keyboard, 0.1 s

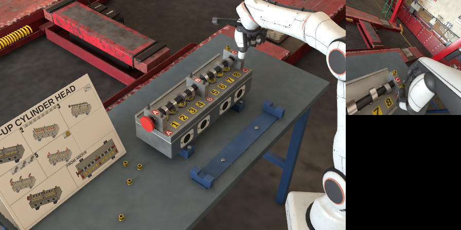R 248 994 1374, 0 100 0, 19 0 98, 8, tips 25 44 155, 26 84 157, 9 63 99, -14 59 88, -30 58 79. Base. Camera 1178, 0 68 73, 100 0 0

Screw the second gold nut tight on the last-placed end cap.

> x1 ring 0 -1 2
